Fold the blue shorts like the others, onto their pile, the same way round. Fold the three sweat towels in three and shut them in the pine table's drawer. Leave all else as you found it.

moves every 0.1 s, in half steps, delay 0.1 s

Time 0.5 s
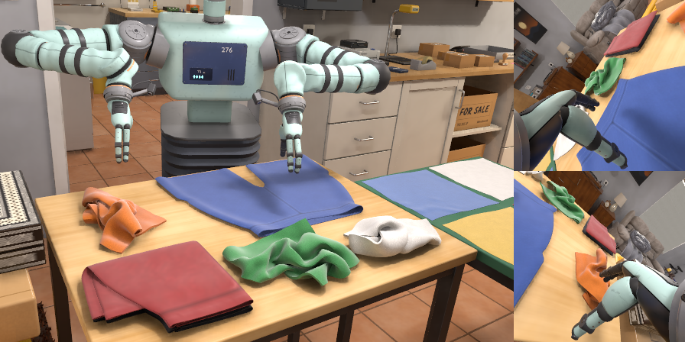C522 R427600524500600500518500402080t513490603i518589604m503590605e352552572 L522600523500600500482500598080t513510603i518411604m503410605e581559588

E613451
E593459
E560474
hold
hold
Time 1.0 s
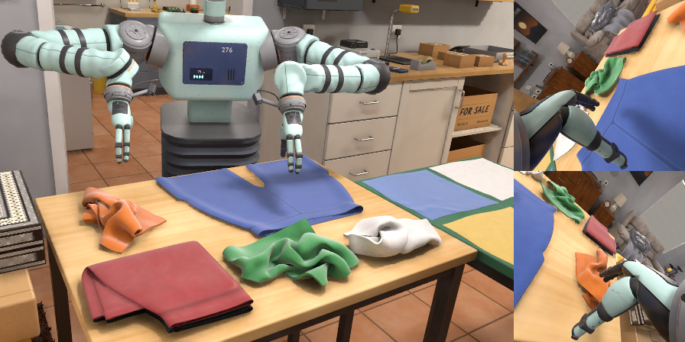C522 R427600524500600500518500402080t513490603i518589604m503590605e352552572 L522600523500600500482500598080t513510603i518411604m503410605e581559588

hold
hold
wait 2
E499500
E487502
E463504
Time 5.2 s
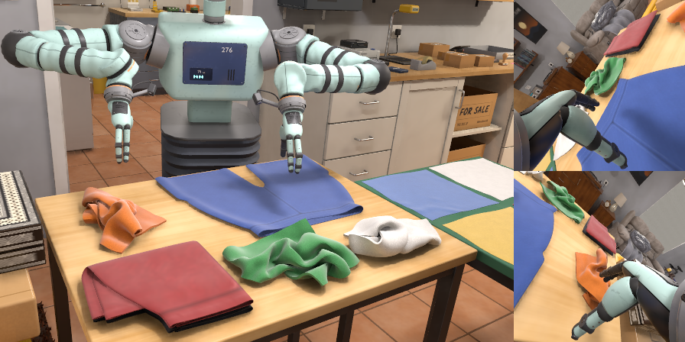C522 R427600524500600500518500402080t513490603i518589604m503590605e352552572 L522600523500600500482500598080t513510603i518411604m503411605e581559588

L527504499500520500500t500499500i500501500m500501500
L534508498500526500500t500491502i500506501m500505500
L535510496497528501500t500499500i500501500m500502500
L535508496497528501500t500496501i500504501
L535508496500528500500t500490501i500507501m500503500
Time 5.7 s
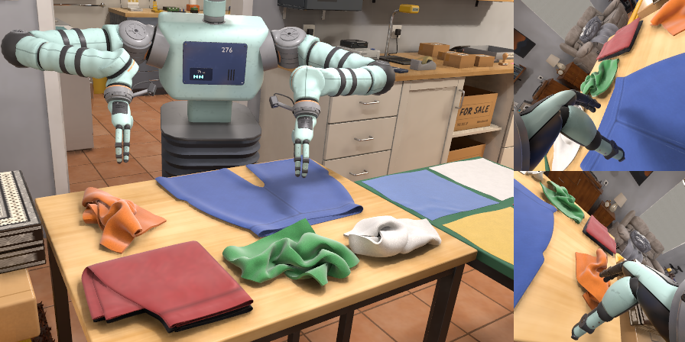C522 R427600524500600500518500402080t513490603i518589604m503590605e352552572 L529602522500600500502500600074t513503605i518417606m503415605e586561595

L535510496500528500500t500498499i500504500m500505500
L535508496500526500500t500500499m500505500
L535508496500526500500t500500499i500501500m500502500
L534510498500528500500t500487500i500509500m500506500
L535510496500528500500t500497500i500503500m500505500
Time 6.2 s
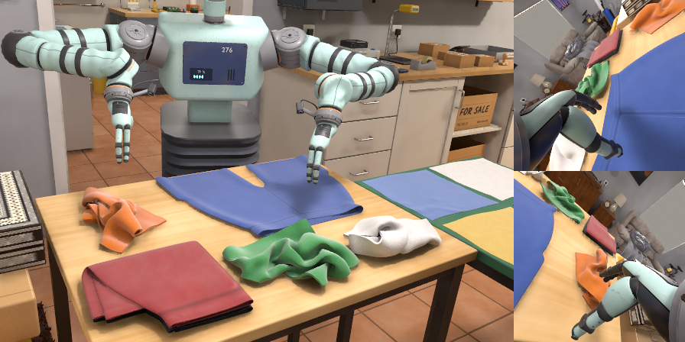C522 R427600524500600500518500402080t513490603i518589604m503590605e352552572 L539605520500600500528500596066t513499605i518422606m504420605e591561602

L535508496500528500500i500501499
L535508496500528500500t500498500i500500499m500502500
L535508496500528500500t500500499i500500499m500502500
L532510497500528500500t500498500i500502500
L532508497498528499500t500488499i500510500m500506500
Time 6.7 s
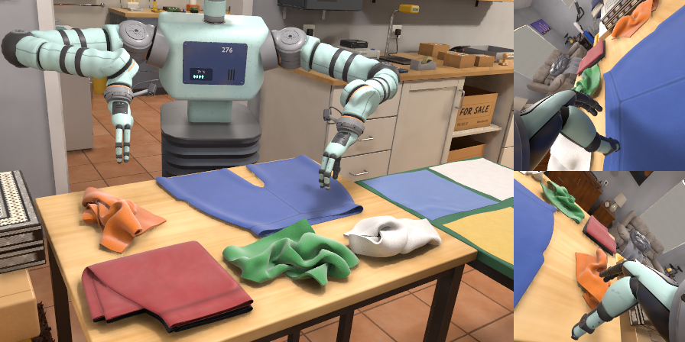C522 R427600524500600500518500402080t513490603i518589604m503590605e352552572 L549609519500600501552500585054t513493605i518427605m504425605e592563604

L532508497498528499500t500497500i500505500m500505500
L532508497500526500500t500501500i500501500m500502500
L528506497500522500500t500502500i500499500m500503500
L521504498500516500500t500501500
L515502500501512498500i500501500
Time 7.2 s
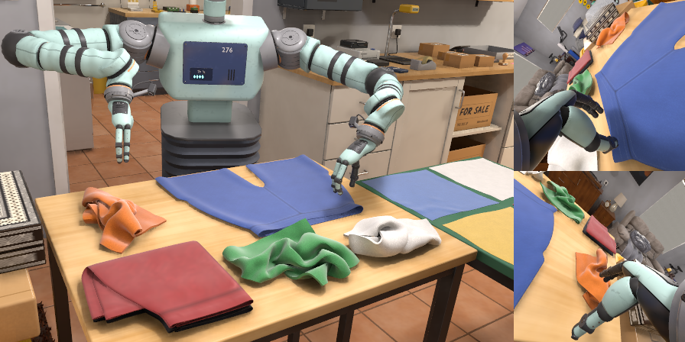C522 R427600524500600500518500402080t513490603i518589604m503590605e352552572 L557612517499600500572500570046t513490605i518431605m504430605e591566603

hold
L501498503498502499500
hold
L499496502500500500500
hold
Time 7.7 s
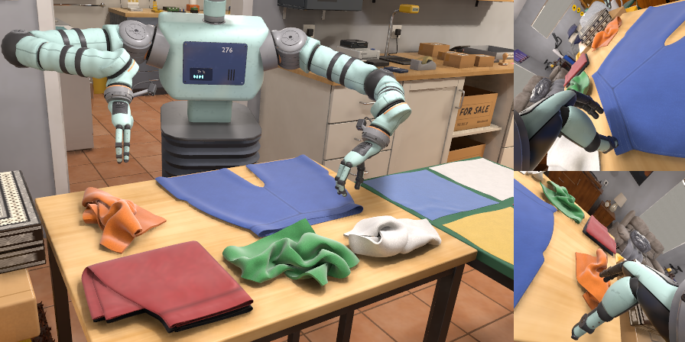C522 R427600524500600500518500402080t513490603i518589604m503590605e352552572 L559612517500600500576500565044t513489605i518432605m504432605e590567603

hold
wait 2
L501496503
L500494504
hold
L499496502
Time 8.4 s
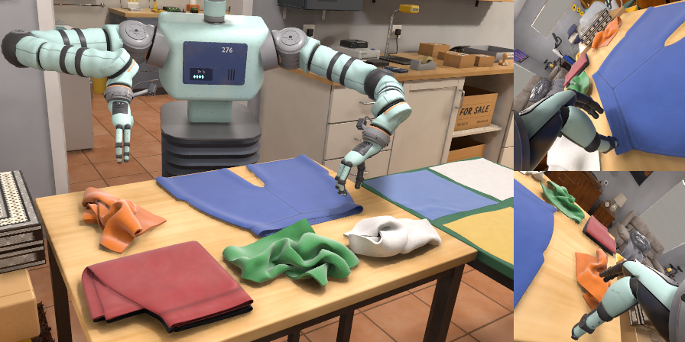C522 R427600524500600500518500402080t513490603i518589604m503590605e352552572 L559612517500600500576500565044t513489605i518432605m504432605e590567603

hold
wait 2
R506498507503500497500
R516502514508498493500
R527504519512496488500e506506492
R539504526517496481500e509504489
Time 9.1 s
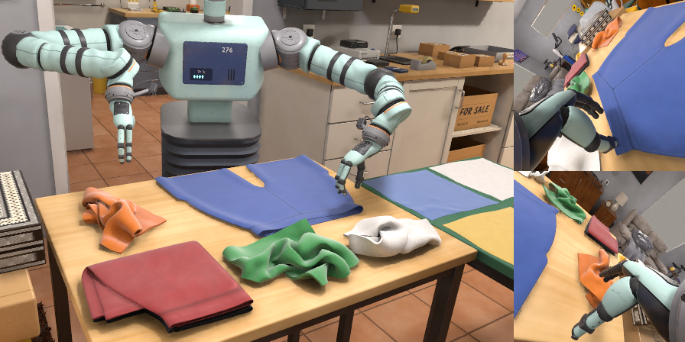C522 R429600526502600503519503402080t513490603i518589604m503590605e352552572 L559612517500600500576500565044t513489605i518432605m504432605e590567603

R550504536524496476500e513508486
R560502547532496473500e517510481
R569498556536496468500e518512480
R578490562543498463500e521512479
R585480569551498460500e521512477
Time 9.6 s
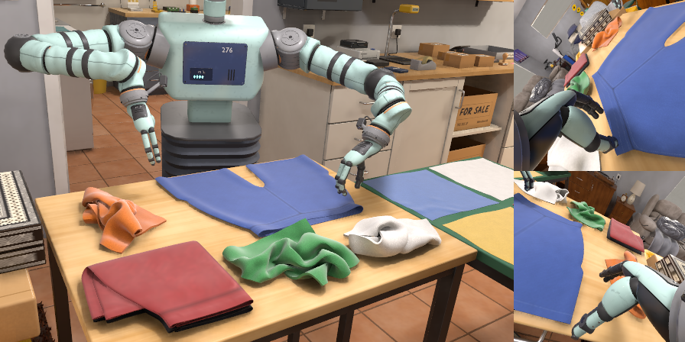C522 R444601537524593528525522406080t513490603i518589604m503590605e355554568 L559612517500600500576500565044t513489605i518432605m504432605e590567603

R589466575557500458500e527512475
R590452578564504456500e529514474
R591436576571508455500e532514473
R588420573577510456500e537512473
R583408564584512459500e538512473
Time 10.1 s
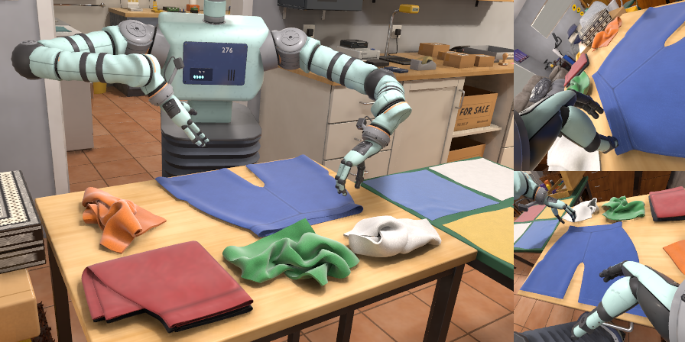C522 R469590558555549568538557427080t513490603i518589604m503590605e363557561 L559612517500600500576500565044t513489605i518432605m504432605e590567603

R579400549591516464500e541512472
R576398532597518469500e544514471
R572402515601522476500e548512471
R569410498603524485500e549510474
R567424484608524494500e553508476
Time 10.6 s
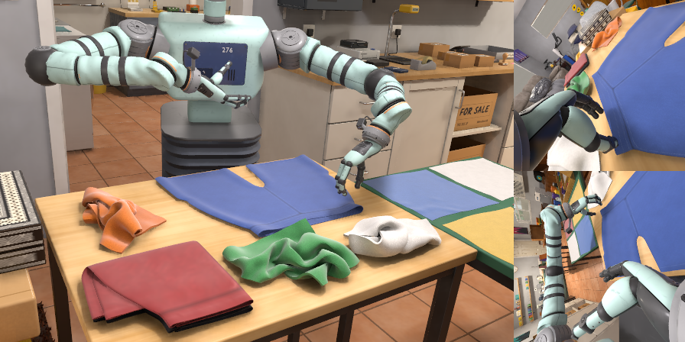C522 R492562569570468564553583484080t513490603i518589604m503590605e375558553 L559612517500600500576500565044t513489605i518432605m504432605e590567603

R565444472608524503500e554506478
R563470467607524511500e553508480
R564494465607524520500e555504481
R565518464608526529500
R566538466612528538500
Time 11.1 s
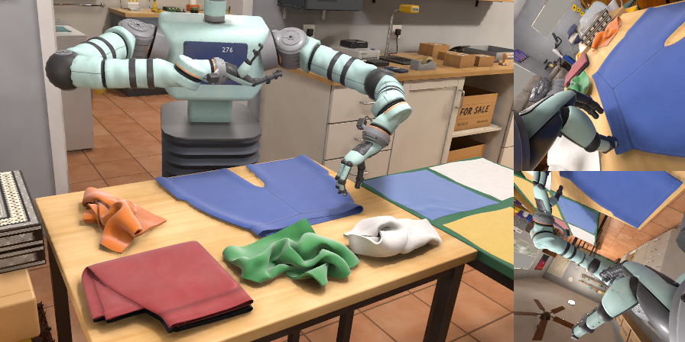C522 R510549559581441495552567553080t513490603i518589604m503590605e390559547 L559612517500600500576500565044t513489605i518432605m504432605e590567603

R563556472618532545500
R555572485621536548500
R546582505619536552500e573510494
R533584528611536555500e573508498
R518578548600534556500e570502501
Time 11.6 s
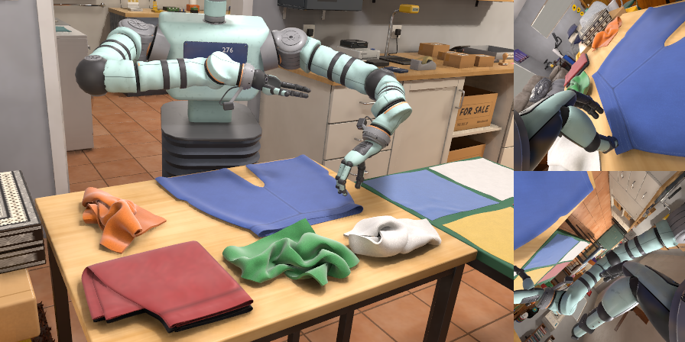C522 R527569551579518442558509581080t513490603i518589604m503590605e408561544 L560612517500600500576500565044t513489605i518432605m504432605e590567603

R506568560590530554500e564500505
R497558569577526553500e558500507
R491544573565522551500e553498509
R486532570555520547500e547500508
R482522564545518542500e540502509
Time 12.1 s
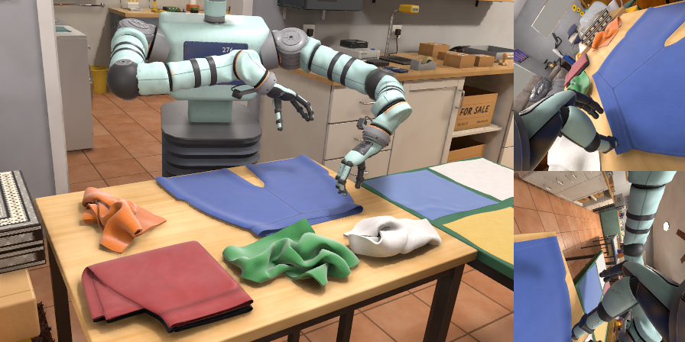C522 R528590568536588470581487557080t513490603i518589604m503590605e425561545 L560612517500600500576500565044t513489605i518432605m504432605e590567603

R482514555534512535500e533502509
R484508545526510529500e527502508
R486504535519506522500e522504505
R490500522513504515500e514502504
R494498513507502508500e507502503
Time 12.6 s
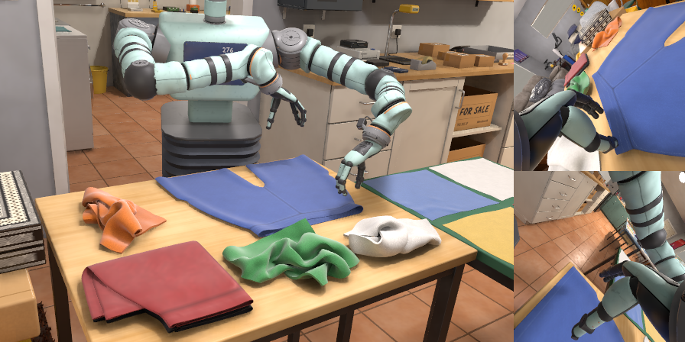C522 R523595583504600497589498545080t513490603i518589604m503590605e434562547 L560612517500600500576500565044t513489605i518432605m504432605e590567603

hold
hold
R497498501
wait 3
R497496503
R497494503
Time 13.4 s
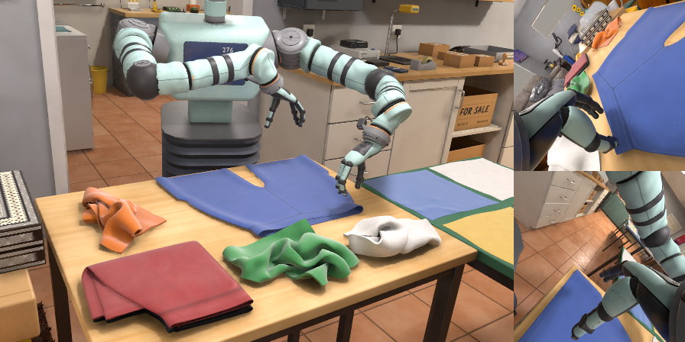C522 R522595584500600500590500544080t513490603i518589604m503590605e434562548 L560612517500600500576500565044t513489605i518432605m504432605e590567603

hold
hold
R502498505t500501500i500499500m500498500
R510500511t500505501i500497501
R518502515t500502500i500499500m500498500 L499498502500502500500
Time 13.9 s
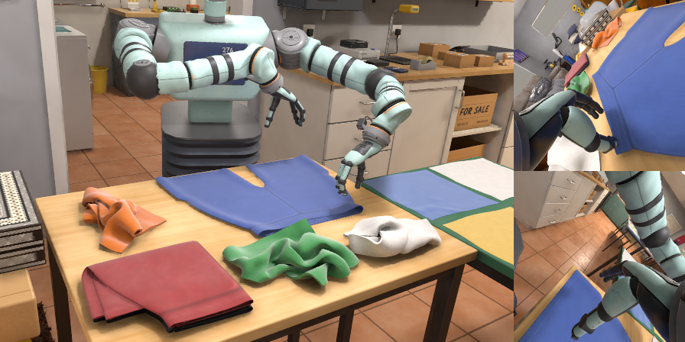C522 R522595585500600500590500544080t513490603i518589604m503589605e435562548 L560612517500600500576500565044t513489605i518432605m504432605e590567603

R520506518500498500500t500506501i500495501 L499498502500504500500
R520512518t500513502i500491502m500496500
R521514516t500505500i500494500m500495500 L497498503500502500500
R519518515498498499500t500502500m500495500 L497498503500504500500
R519522515t500501499i500499499m500495500 L497500503
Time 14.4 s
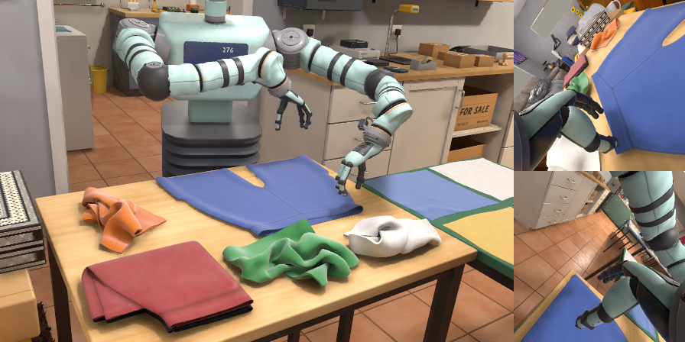C522 R528598589500600501589500545068t513501605i518580606m503585605e441563550 L560612517499600500577500564044t513489605i518432605m504432605e590567602

R519526515i500497500m500495500 L497500501499502497500
R518528515t500504500i500495500m500495500 L499500502499504497500
R516530514500498500500t500503500m500495500 L497500501500504500500
R516530514t500505500i500495500m500495500 L497502503
R516532514i500496500m500495500 L497506501500504500500
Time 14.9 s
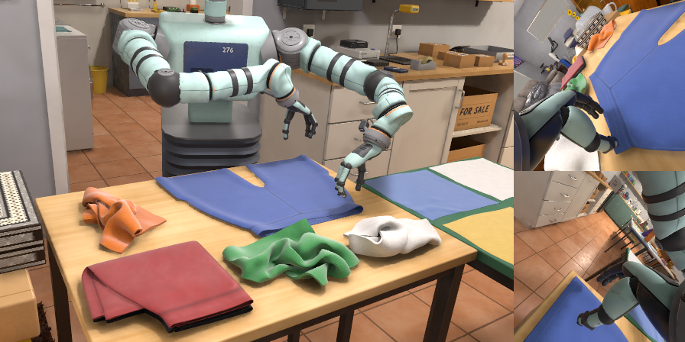C522 R534606592499600500589500546060t513503604i518575605m504577605e447568554 L560613517500600500579500561044t513489605i518432605m504432605e589568602

R514536513t500505500i500495500m500495500 L497508501500506500500
R511540509m500495500 L497516503500506500500
R509542509t500506500i500496500m500498500 L497524503500506500500
R507536508t500515498i500490499m500495499 L496522500500504500500
R504524506t500501500i500499500m500499500e505510509 L496516500500504500500
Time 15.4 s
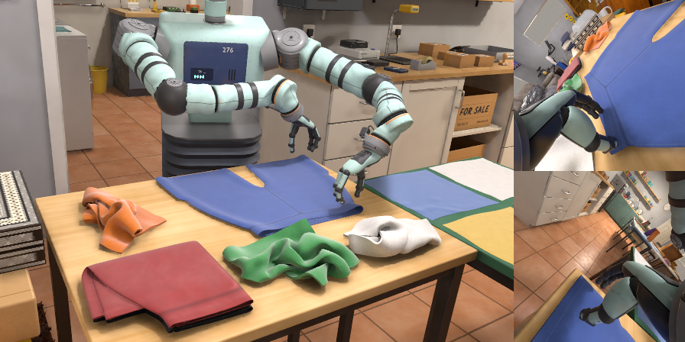C522 R538617595499600500589501546047t513510604i518569605m504570605e450574559 L559618517500600500582500557044t513489605i518432605m504432605e588570601

R501512503m500498500e501502503
hold
hold
Rt500499500
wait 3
L495496502
hold
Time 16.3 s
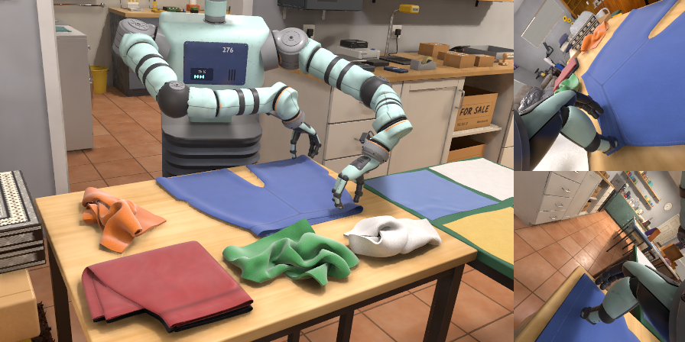C522 R539621595500600500589500546044t513511604i518568605m504568605e451576560 L559621517500600501583500556044t513489605i518432605m504432605e587572600

L497496501
hold
hold
R497500503 L497500503
R497504501 L497504503
R497506501e500500500 L496506500
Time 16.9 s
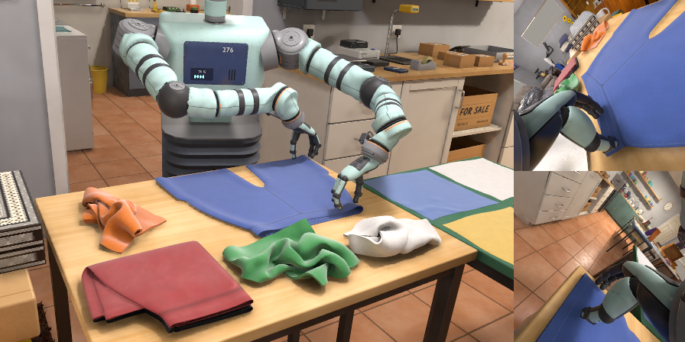C522 R539621595500600500589500546044t513511604i518568605m504568605e451576560 L559621517499600501583500556044t513489605i518432605m504432605e587572600

R497508501e501494498 L496508500
R497508501e503492497 L496508500
R497508501e503494499 L496508500
R497506501e502498501 L496506500
R499502502e502500501 L497502501
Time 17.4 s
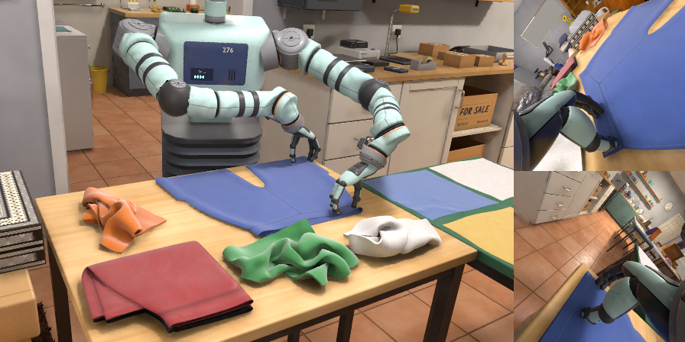C522 R539624595500600500589500546044t513511604i518568605m504568605e451575559 L558624517499600501583500556044t513489605i518432605m504433605e586574599

hold
R497500501500498500500 Lt500499500
hold
hold
Rt500501500 L496500500t500498500i500501500m500501500
R496500500t500507500i500496500m500498500 Lt500493500i500504500m500502500
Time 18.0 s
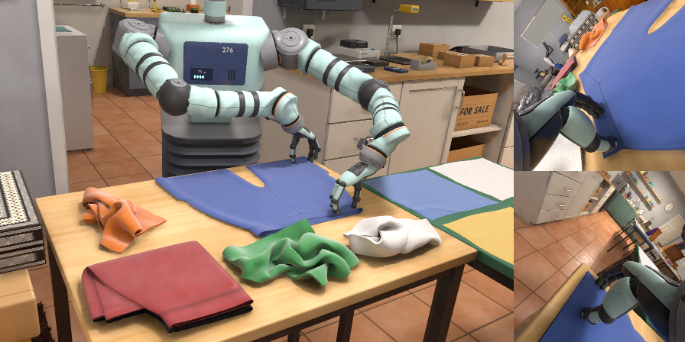C522 R539624595500600500588500547044t513511604i518568605m504567605e451574559 L558624517500600500583500556044t513490605i518433605m504433605e586574599

R494500499t501516498i500490499m500495500 L494500499t501483497i500510499m500505499
R494500499t502525494i500484497m500492498 Lt502474494i500516497m500508498
R495500498t503529492i500481496m500489498 L496500500t502472492i499519496m500511498
Rt502519494m500491498 L496500500t501483495i499513497
R496498500t500506499i500494499m500494500 L494498499t500496499i500505499m500506500
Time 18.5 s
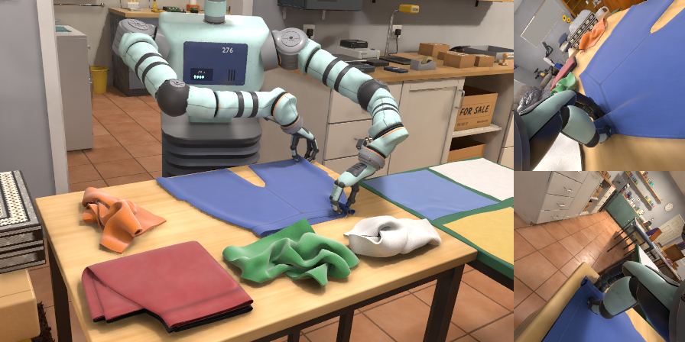C522 R538625595500600500588500547012t514532600i518553603m504559603e450574559 L557625516500600501583500556010t515467600i517447603m504441603e585574599

R495498502t500500501i499496500 Lt499501501i500503500m500503501
R493498501t500495502i500500501m500500501 L496498500t499504502i500500501m500500501
Rt500490503i500504501m500502501 L494498499t499509503i500496501m500498501
R496498500t500486504i500507502m500503502 Lt499512503i500493502m500496502
R496498500i500505502m500501502 L496498500t499509503i501495502m500498502
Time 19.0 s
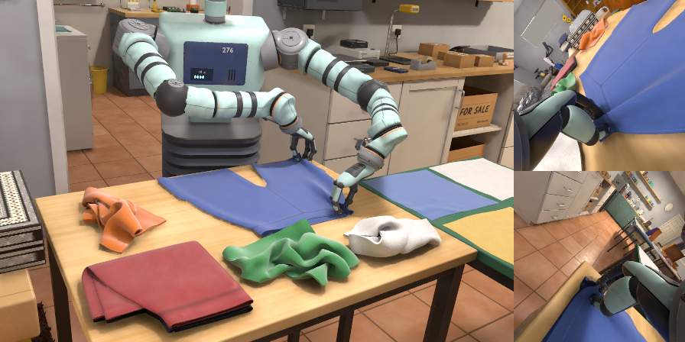C522 R538625594500600500588500547008t513533601i518551604m503555604e449574558 L556625516499600500583500556009t514469602i517449604m504446604e585574598

R494498499t500492502i500504501 L496498500t499507502i501496502
Rt500498501i500501500m500498500 L496500500t499501501i500500501m500502501
R496502498t500504500i500498500m500499500 L496502500t500494499i500503499m500502499
R495502498t501511498i500494499m500497499 L496502500t501487497i500507498m500504499
R495500498t501518494i500489497m500495498 L496502500t502482495i500510497m500505498
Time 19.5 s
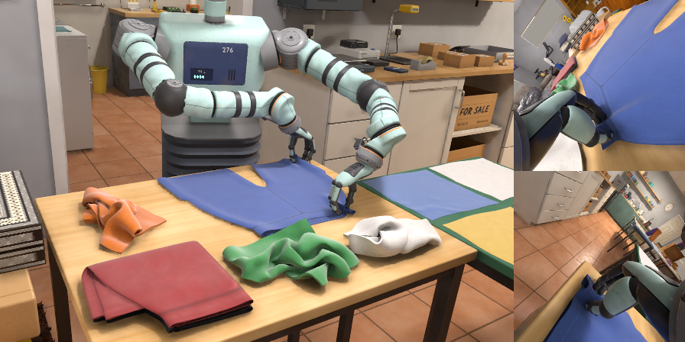C522 R537624594500600500588500547019t513523604i517555605m503556605e449574558 L556624515499600500583500556018t513476605i518446605m504446605e585574598

R495500498t503525490i500484494m500491497 L496500500t502483494i499510497m500505498
Rt503521491i499486494m500492497 L496498500t502483493i499511496m500506498
R496498500t503517492i499487495m500493498 L496498500t502481491i499512495m500506498
R494498499t503519491i499486494 Lt502480490i500513494m500506498
Rt503519490i500484493m501493497 L496500500t502479489i500514494m500506498
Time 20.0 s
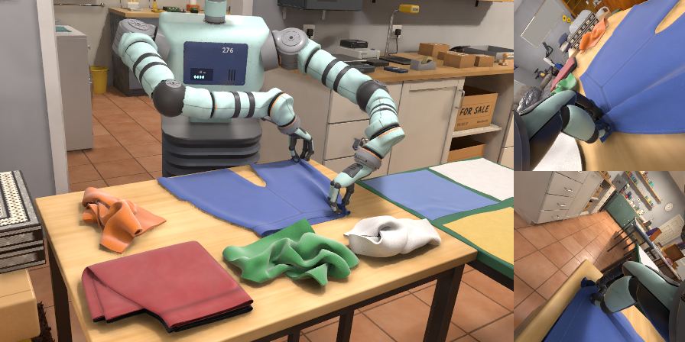C522 R536625593500600500588500547001t513536601i517548604m503550603e448574557 L555624515499600500583500556002t514466602i517452604m504451603e584574597

R494500499t503521490i499483493m501492497 L494500499t502478489i499515494m500507498
Rt503521489 Lt502477488i498515493
R496500500i494487494m500491497 L496498500i498516493
R494500499t503522489i496485493 L496500498t502476488m501507497
L496500500
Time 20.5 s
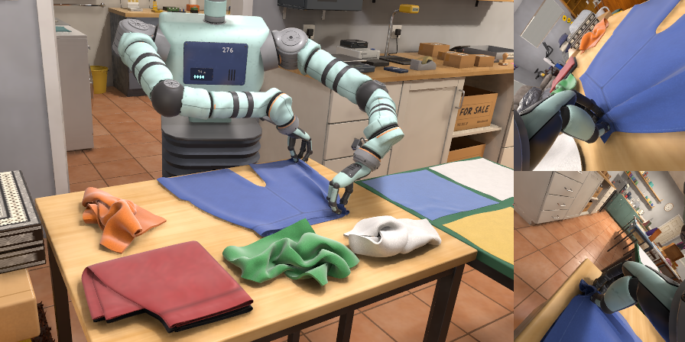C522 R535625593500600500588500547000t512536602i519547604m504549604e447575557 L554624514499600500583500556001t515466602i519452604m503453604e584574597

Ri500482492m500491496 Li497516493
L497500501m500507497
Rt506522488i501481491 Lt502475487i497517492
Rm501490496 Li499518492
Rt505522488 Lm500507497
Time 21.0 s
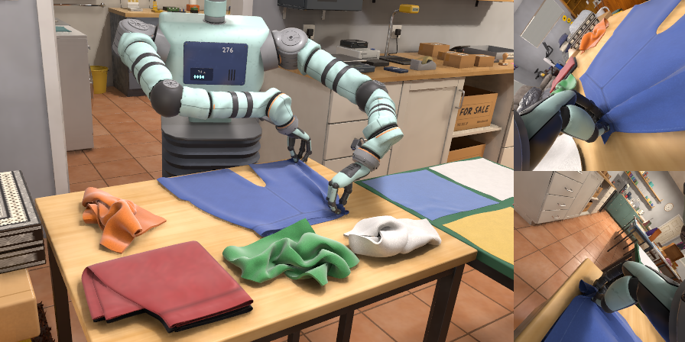C522 R535625593500600500588500547000t511537602i519545604m503548604e447575557 L554624514499600500583500556000t514465603i518452604m504454604e584574597

hold
hold
R497492501 L499496502m501507497
R497480501 L497490501t502474487
R496466500 L496482500
R492454499 L494474499
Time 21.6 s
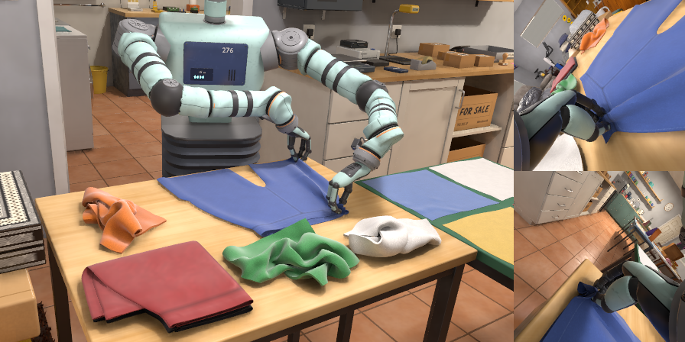C522 R535623593500600500588500547000t511537602i519545604m504548605e447573556 L554624514499600501583500556000t515465603i521453605m504454604e584574596

R488448497 L492470499t501474486i496519491m500508496
R485448495 L492470499
R484450493 L492472499
R480450491 L490474498
R478452490 L488476497
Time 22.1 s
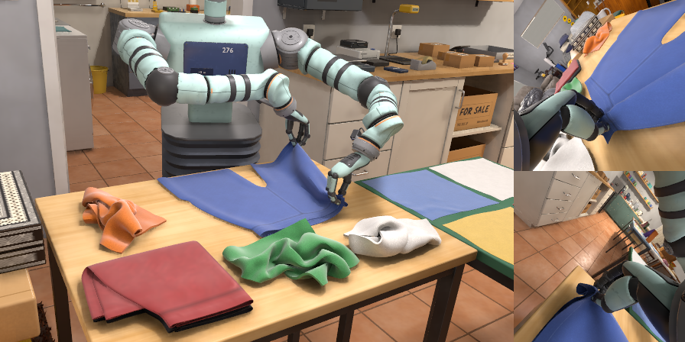C522 R532610591500600500588500547000t511537602i519545604m504548605e445565552 L552617513500600500583500556000t514465603i517452605m504455604e584571596

R474456488 L486476496
R473456488 L485476493
R469458486 L485478493
R468462483500500500500 L483480494
R466462482 L482478492
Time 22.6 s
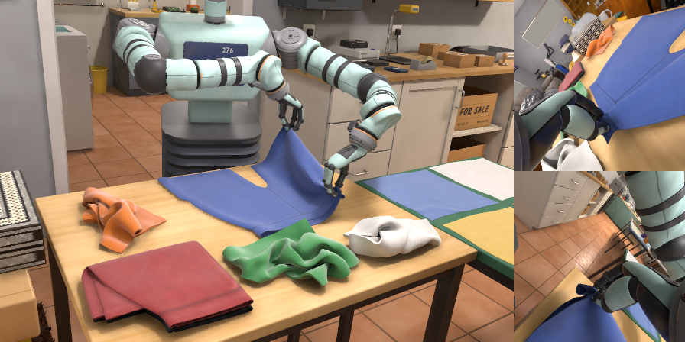C522 R525599587500600500588500547000t511538602i519545604m504548605e438558548 L549612511500600501583500556000t514465603i517452605m504455604e583568593

R464466482 L482480492
R463468481502500496500 L481482494
R459470479502500495500 L481484494
R457474478503500497500 L480486491
R458476477503500497500 L480486491
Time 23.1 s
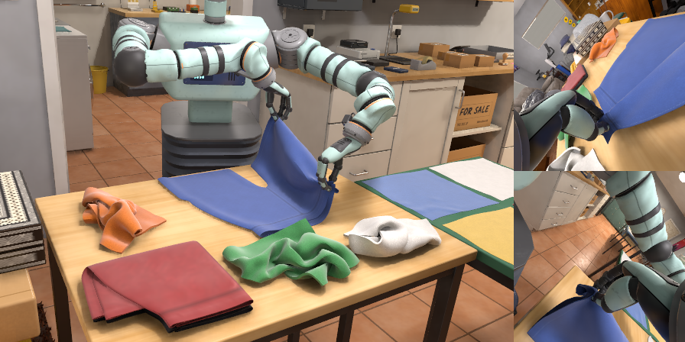C522 R516590581503600501588497547000t511538602i519545604m504548605e427554544 L545607509500600501583500556000t514465603i517452605m504455604e581567590

R458480477502500495500 L480486491
R457482478503500493500 L478488490
R455484478505500494500 L478490490498500499500
R453488477506500492500 L478490490
R454490475504500491500 L478492490
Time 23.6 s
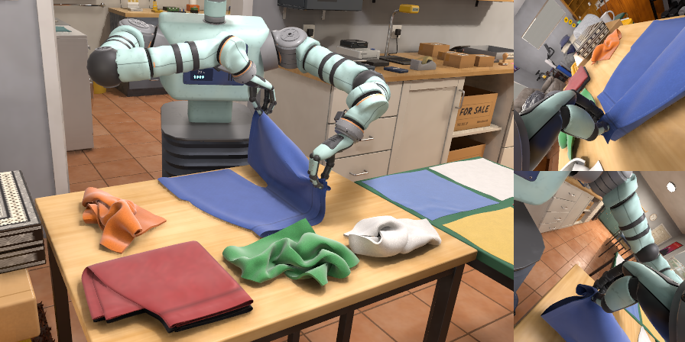C522 R505585575508600504588491546000t511538602i519545604m504548605e412555543 L539605505500600500583500556000t514465603i517452605m504455604e578565587

R452492474504500491500 L478494490
R453494477506498492500 L478494490501500498500
R454496475506500492500 L476496489502500496500
R454500475504500491500 L478498490502500496500
R453504477504500491500 L478498490502500496500
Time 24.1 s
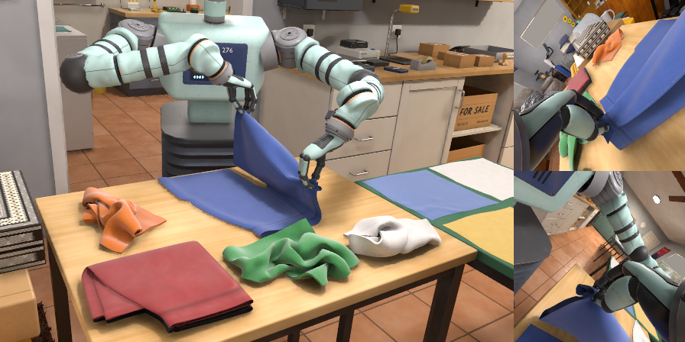C522 R493584567517598509587480546000t511538602i519545604m504548605e395560545 L534604502501600501583499556000t514465603i517452605m504455604e574565583

R453506477506500492500 L478498490502500495500
R456508476506500492500 L478500490502500495500
R456508476504500491500 L478500490502500495500t503474486
R458512477504500491500 L480502491502500495500
R459516479504500491500 L480504491502498495500
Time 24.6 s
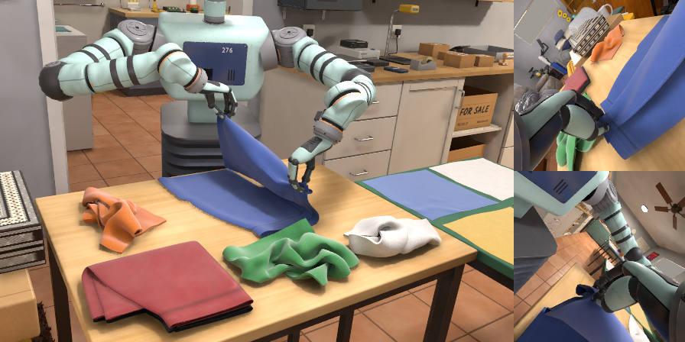C522 R481586560526596514585470544000t511538602i519545604m504548605e381567552 L528605499505600504583494555000t514465603i517452605m504455604e567564578

R461518480504500491500 L481506494
R464518482506498492500 L483504494502500496500
R472516485504498495500 L487504494
R480512491502500496500 L491504496502500496500
R489506495 L496502500
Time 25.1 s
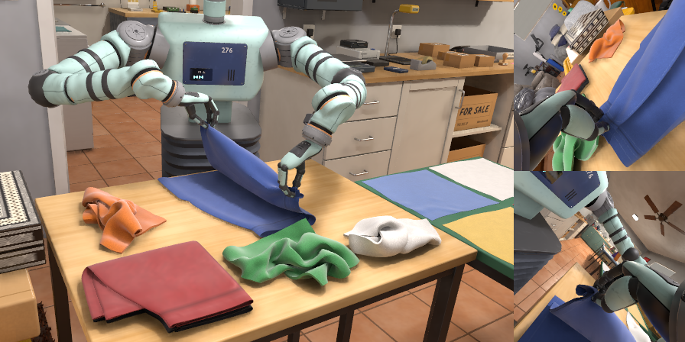C522 R471591555534592518582462543000t511538602i519545604m504548605e372573558 L523607496509599506582489556000t514465603i517452605m504455604e561563574

hold
R499498502500500500500
L501496503
hold
hold
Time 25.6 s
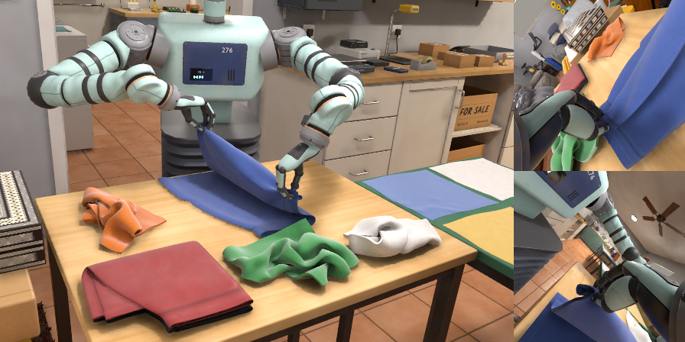C522 R469592554535592518581461543000t511538602i519545604m504548605e370574560 L523608496510599507582488556000t514465603i517452605m504455604e560563573

R501496503
R503496503
L502498505
hold
L501496503
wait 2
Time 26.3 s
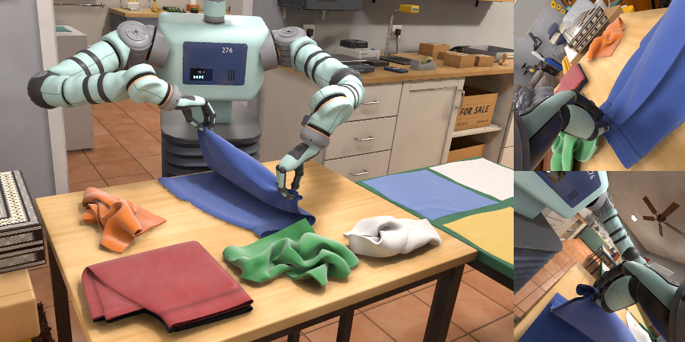C522 R470592554535592519581461543000t511538602i519545604m504548605e371574560 L523608496510599507582488556000t514465603i517452605m504455604e560563574

hold
R494502499501500498500 L497500501
R485510495502500496500 L494504499501500498500
R478518490502500495500 L490506498502500495500
R475522487503500493500 L488508497503500493500
R474526486503500493500 L488508497503500493500
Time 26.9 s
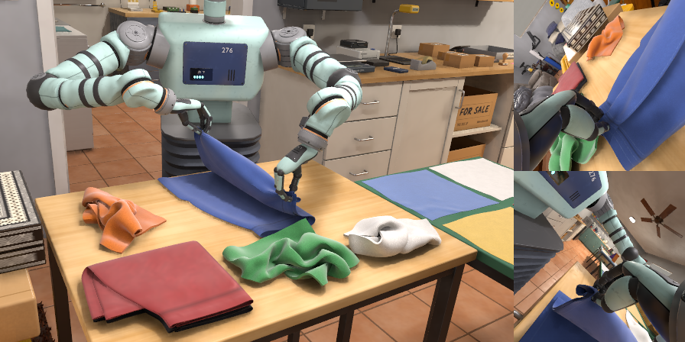C522 R467595552537591520580458542000t511538602i519545604m504548605e369576562 L522609495511599508582486555000t514465603i517452605m504455604e558563572

R474526488503500493500 L488510497502500495500
R478528490503500493500 L490510498502500495500
R482530492503500493500 L490510498502500495500
R484530493 L490510498502500495500
R484530493499500502500 L492512499502500495500
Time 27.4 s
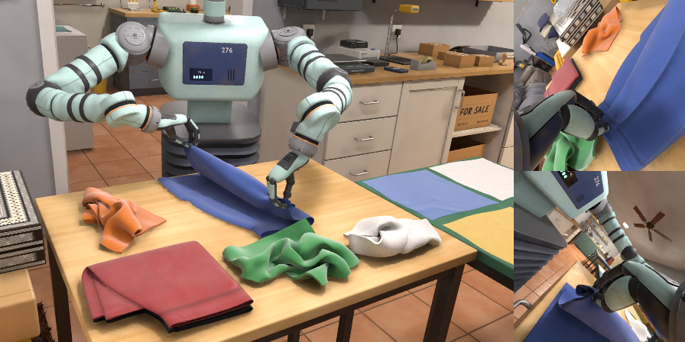C522 R461603548544587523577450541000t511538602i519545604m504548605e366583567 L519613493517598511581480555000t514465603i517452605m504455604e551563570

R485530493 L494512499502500496500
R486532496 L494512499502500496500
R488534497498500504500 L494512499502500496500
R491532496 L494512499502500496500
R493532497 L497510501502500496500
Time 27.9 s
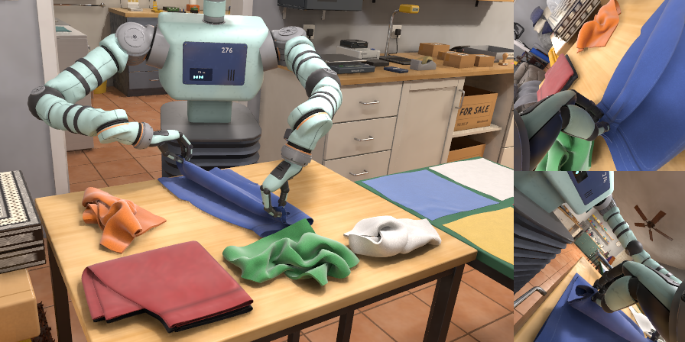C522 R457613546543587523577451541000t511538602i519545604m504548605e365586570 L517617492520597514580475554000t514465603i517452605m504455604e544563568

R494530499499500502500 L497508503502500496500
R496522500 L497506503
R497514501 L498504504501500498500
R500506500499502502500
hold
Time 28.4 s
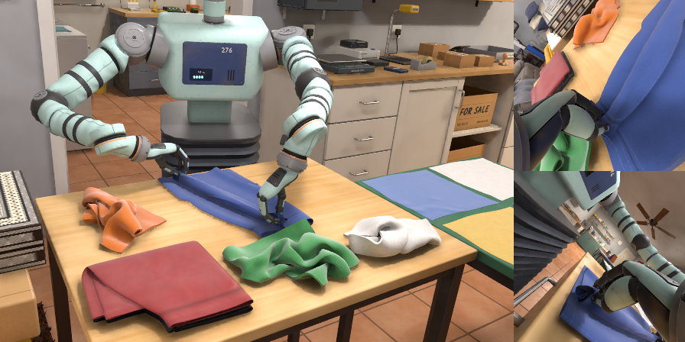C522 R455620545542588522578452541000t511538602i519545604m504548605e366589572 L516620491523596516580473554000t514465603i517452605m504455604e537563566

hold
hold
hold
L503496508
hold
L503496508
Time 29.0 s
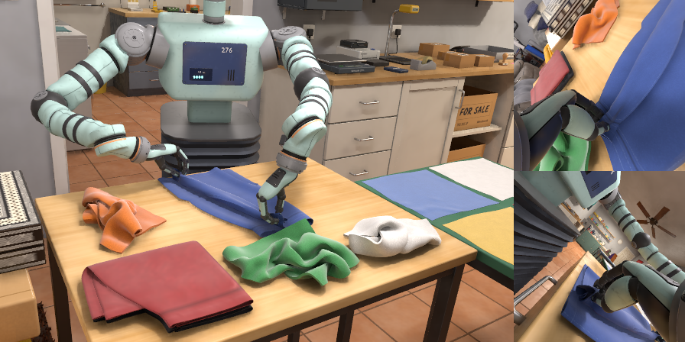C522 R455621545542588522578453541000t511538602i519545604m504548605e366589572 L516620491523596516580472554000t514465603i517452605m504455604e537563566

hold
hold
R504484506 L505490509499500502500
R506470507499500502500 L508482510
R512458508 L514476513497500503500
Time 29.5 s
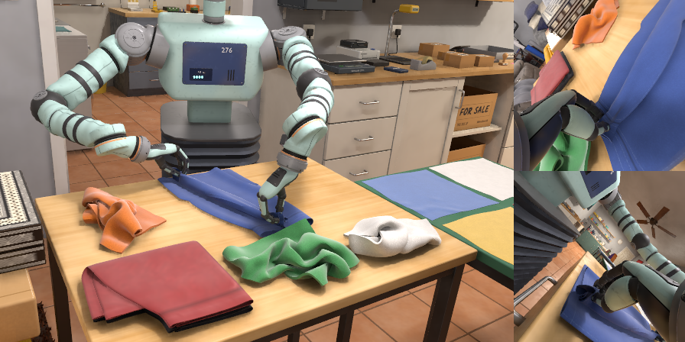C522 R455620545542588522578453541000t511538602i519545604m504548605e366589571 L516620492522596515580473554000t514465603i517452605m504455604e540563567

R515448511498498504500 L516472514495500506500e542492508
R518446513 L517472512497500507500
R520448514498500504500 L517472512497500507500
R520450514 L517474512497500507500
R521450516498500504500 L514476513495500506500
